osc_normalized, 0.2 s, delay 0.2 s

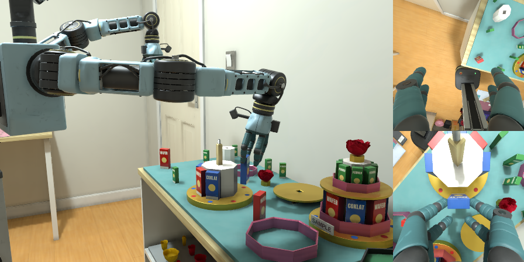R 527 -424 143, -11 18 -98, 87 49 0, 34, tips 19 -25 131, 19 26 131, -19 20 130, -19 -19 130. L 570 163 370, 0 0 -100, 0 -100 0, 112, tips 19 66 131, 19 -66 131, -19 -66 131, -19 66 131. Base. Camera -187 -1073 398, 61 77 -18, 78 -62 -2

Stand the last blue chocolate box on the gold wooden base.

[0.000, 0.000, 0.000, 0.000, 0.000, 0.000, 0.66, 0.000, 0.000, 0.000, 0.000, 0.000, 0.000, 0.000, 0.000, 0.000, 0.000, 0.000, 0.000, 0.000, 0.000, 0.000, 0.000, 0.000, 0.000, -1.00, 0.000, 0.000, 0.000, 0.000, 0.000, 0.000, 0.000, 0.000, 0.000, 0.000, 0.000, 0.000, 0.000, 0.000, 0.000]
